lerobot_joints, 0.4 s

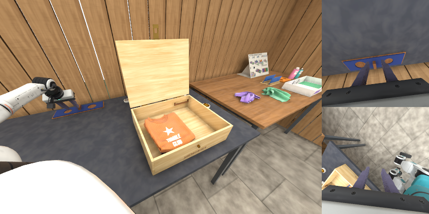R joints 114 65 -82 128 -69 92 -31, 356 -209 1042, 18 18 -97, -97 -12 -20, 46. L joints 121 103 -116 59 -109 60 20, 284 884 882, 27 46 -85, -87 50 0, 45. Torso joints 314. Base. Head 35 35. Camera 142 51 1300, 67 47 -57, 57 -82 0
{"right_j1.pos": 113.6, "right_j2.pos": 65.1, "right_j3.pos": -82.1, "right_j4.pos": 128.4, "right_j5.pos": -68.9, "right_j6.pos": 92.4, "right_j7.pos": -31.3, "right_grip.pos": 36, "left_j1.pos": 121.1, "left_j2.pos": 103.4, "left_j3.pos": -116.0, "left_j4.pos": 59.3, "left_j5.pos": -108.9, "left_j6.pos": 59.7, "left_j7.pos": 20.4, "left_grip.pos": 35, "t1.pos": 313.6, "forward.pos": 0.0, "left.pos": 0.0, "turn_left.pos": 0.0, "pan.pos": 35.1, "tilt.pos": 35.0}

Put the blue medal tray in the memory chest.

{"right_j1.pos": 113.6, "right_j2.pos": 65.1, "right_j3.pos": -82.1, "right_j4.pos": 128.4, "right_j5.pos": -68.9, "right_j6.pos": 92.4, "right_j7.pos": -31.3, "right_grip.pos": 36, "left_j1.pos": 120.2, "left_j2.pos": 99.3, "left_j3.pos": -125.2, "left_j4.pos": 53.4, "left_j5.pos": -103.6, "left_j6.pos": 46.5, "left_j7.pos": 21.6, "left_grip.pos": 35, "t1.pos": 313.6, "forward.pos": 0.0, "left.pos": 0.0, "turn_left.pos": 0.0, "pan.pos": 35.1, "tilt.pos": 35.0}
